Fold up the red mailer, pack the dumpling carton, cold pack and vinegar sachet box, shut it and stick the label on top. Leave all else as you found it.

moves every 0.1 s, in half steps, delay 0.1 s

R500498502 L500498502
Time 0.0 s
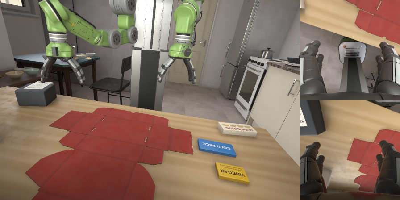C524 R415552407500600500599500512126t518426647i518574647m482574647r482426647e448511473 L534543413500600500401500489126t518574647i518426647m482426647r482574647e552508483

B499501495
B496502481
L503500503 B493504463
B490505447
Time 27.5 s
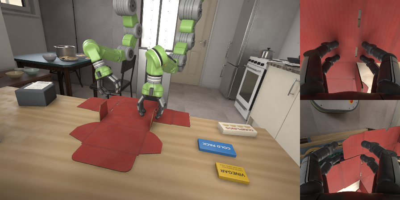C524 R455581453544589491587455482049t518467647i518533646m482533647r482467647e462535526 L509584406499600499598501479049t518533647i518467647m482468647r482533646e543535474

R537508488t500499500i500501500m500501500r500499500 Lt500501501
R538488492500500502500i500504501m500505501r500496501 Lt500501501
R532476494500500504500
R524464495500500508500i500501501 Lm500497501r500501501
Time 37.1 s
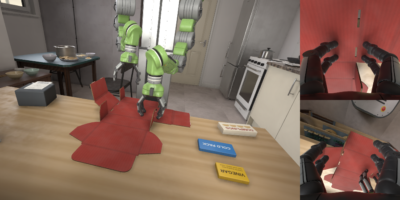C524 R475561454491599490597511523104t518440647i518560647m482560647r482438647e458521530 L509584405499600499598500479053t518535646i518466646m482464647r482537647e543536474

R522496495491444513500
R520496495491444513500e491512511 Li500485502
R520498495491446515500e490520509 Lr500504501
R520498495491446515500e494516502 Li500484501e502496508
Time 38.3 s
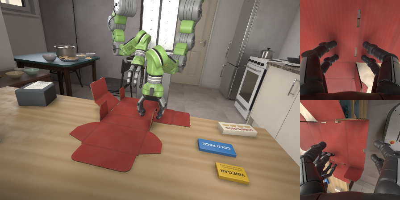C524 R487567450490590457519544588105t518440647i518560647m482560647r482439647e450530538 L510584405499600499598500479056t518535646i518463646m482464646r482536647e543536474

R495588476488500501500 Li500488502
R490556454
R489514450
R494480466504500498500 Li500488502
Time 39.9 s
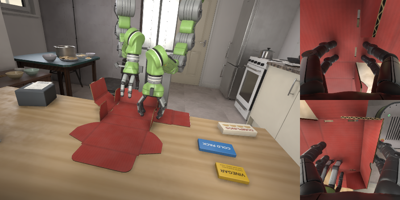C524 R482569427497599487519514597106t518439647i518562646m482562646r482439647e465527507 L509584405499600499598500480056t518535646i518463647m482464646r482536647e543536474

R498542496514500497500m500496501 Lr500499501
R498548500512500497500 Li500493502
R500552502508502498500
R501558510i500496501m500497501
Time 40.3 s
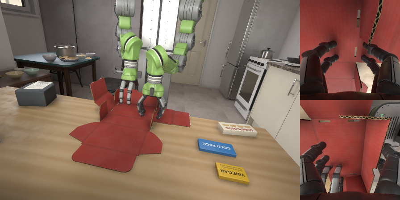C524 R482575426499600498519502598105t518440647i518561646m482560646r482439647e466526501 L510583405499600499598500480056t518535646i518463647m482464646r482536647e543536474

R501556512500500500500 Li500494501
R500546508m500498501
R498536502 Lr500499500
R498528502 Li500495502
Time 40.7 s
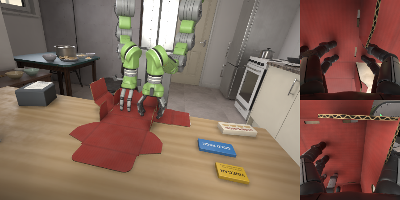C524 R482584427500600499520501598104t518440647i518559647m482559647r482440646e465530502 L510583405499600499598500480056t518535646i518463647m482464646r482536647e543536474

Ri500499501m500499501 L500500506
R498526502 L500460506i500495502r500498500
L500422498i500497501r500499500
Ri500499500r500499501 L499402488i500504499
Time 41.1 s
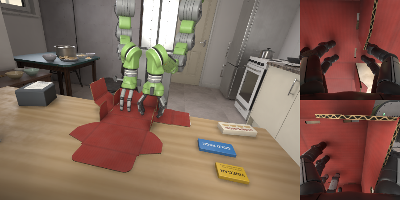C524 R482585427500600496520504598102t518441647i518559647m482559647r482441646e465531503 L510581406500600500598500480060t518535646i518459649m482464646r482535647e543535474

Rt500498500i500500499m500499500e501504490 L502418464i500505498e488438463
Rm500500499 L504446430502498500500i500505498e485440437
Ri500501500m500501500r500499502 L507482413e486458431
Ri500501500m500501500r500499501e501494490 L506516422
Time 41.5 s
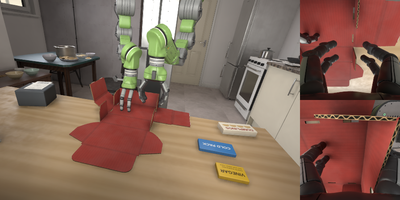C524 R482585427500600496520504598103t518440647i518559647m482559647r482440646e465531504 L510564400500600499598500480055t518535646i518464647m482464646r482535647e540524466

Ri500501500 L503538446
L503554474
Rr500497501 L502550494
Rt500501500 L500526500
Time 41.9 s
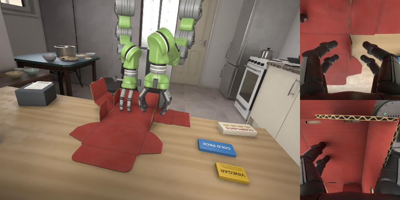C524 R482585427500600495520505598105t518439647i518560646m482561647r482441646e465531504 L511570388500600501598500480054t518535646i518465646m482464646r482535647e539523457

Rr500496501 L500508500
hold
Rm500499500r500496501
hold
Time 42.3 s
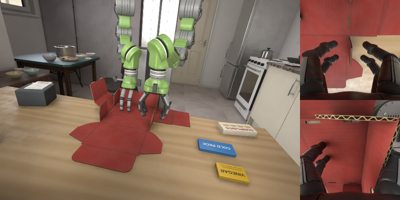C524 R482585427500600495520505598105t518439647i518560646m482561647r482441646e465531504 L511573388500600500598500480054t518535646i518465646m482464646r482535647e539525458

Rr500495501
L500504496
hold
L500504496
Rr500495500
Ri500500501
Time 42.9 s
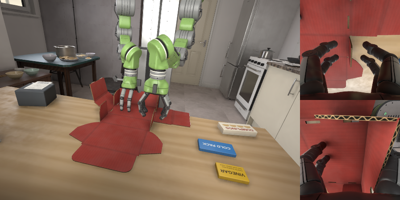C524 R482585427500600495520505598105t518440647i518560646m482560647r482441647e465531504 L511574388500600500598500480054t518535646i518465646m482464646r482535647e539525458

Rr500494500 Lm500504500r500495499
Lm500509502r500491502
Rm500500499 Lm500517497r500483496
Ri500499500 Lm500517496r500483496
Lm500517495r500483495
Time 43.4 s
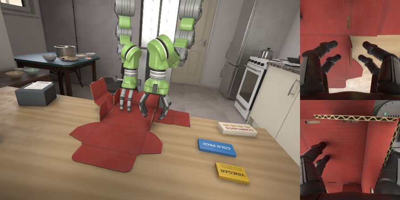C524 R482585427500600495520505598106t518440647i518561647m482560647r482440647e465531504 L511574388500600500598500480054t518535646i518465646m482473647r482526647e539525458

Rm500501500 Lm500514496r500487496
Rr500493500 Lm500512497r500487496
Rr500493499 Lm500512496r500488496
Lm500511496r500489496
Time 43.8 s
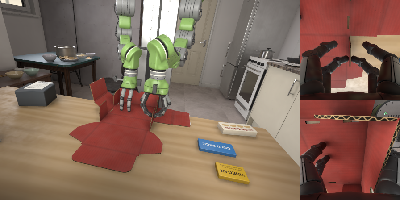C524 R482585427500600495520505598105t518440647i518561647m482561646r482440647e465531504 L511574388500600500598500480054t518535646i518465646m482491642r482508641e539525458

Ri500499500m500499501 Lm500512495r500488495
Rr500499500
Rt500499501r500504501
Rr500505501 Lm500511495
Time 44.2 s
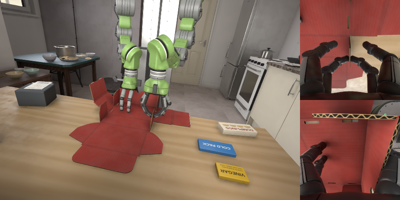C524 R482585427499600495519505598104t518440646i518560647m482561647r482434646e465530504 L511574388500600500598500480054t518535646i518465646m482493642r482507642e539525458

Rt500501501i500497500m500496501
Rt500506501i500491501m500490501r500510502 L500498502
Ri500491501m500490501r500510502 L500494506
L501488516
L503482528
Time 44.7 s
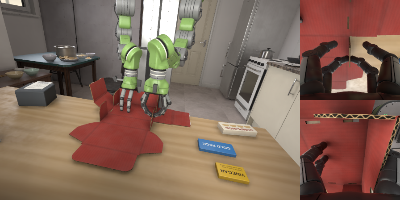C524 R482585426499600495519505598096t518442646i518554647m482554647r482437647e465530504 L511573388500600500598500480054t518535646i518465646m482492642r482507642e539525458

Rt500502501i500500501m500500501r500506502 L506482538
Rt500500501i500503500m500502500r500504501 L508484542
Ri500504500m500504500r500502501 L508490542
Rt500499500i500504499m500504499r500501501 L508494542
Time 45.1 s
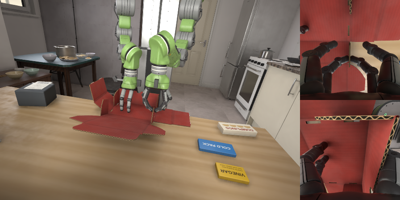C524 R482585426499600495519505598094t518443647i518553648m482553648r482438647e465531504 L513570395500600499598500480054t518535646i518465646m482492642r482507642e541526464

Rt500498500i500504499m500504499 L506500540
Rr500501500 L506506540
Ri500502500m500502500r500501501 L506510538
L508514536
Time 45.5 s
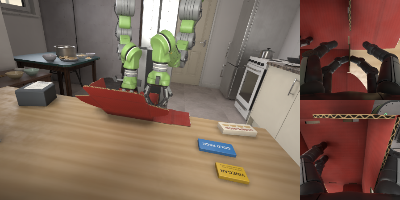C524 R482585427499600495519505598100t518442647i518558647m482558647r482436647e465531504 L514570403500600499598500480054t518535646i518465646m482492642r482507642e543529471

Ri500501500r500500501 L506516532
Rt500499500 L505520528
L503520522
L503520518
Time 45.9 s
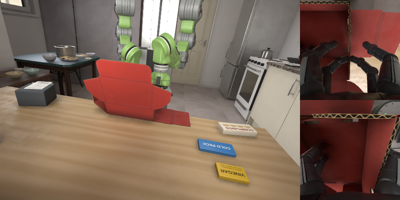C524 R482585427499600495519505598102t518441646i518559647m482559647r482436647e465531504 L515573409500600499598500480054t518535646i518465646m482492642r482507642e545531477

L501516510
Rr500502501
Ri500499500m500499500 L500506500
Rt500501501i500498500m500498500r500503501
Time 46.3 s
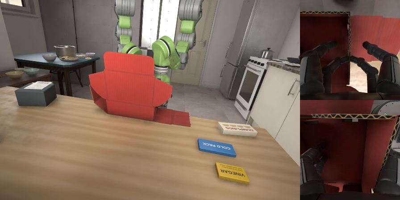C524 R482585427500600495519505598103t518441646i518559647m482559647r482435647e465531504 L516575411500600499598500480054t518535646i518465646m482492642r482506642e546533479

Rt500502501i500497500m500496500r500505501
Rm500498501r500504501 L500512506502498500500
Rt500501501i500500501r500503501 L501518512
Ri500501500m500501500 L499518512502498500500
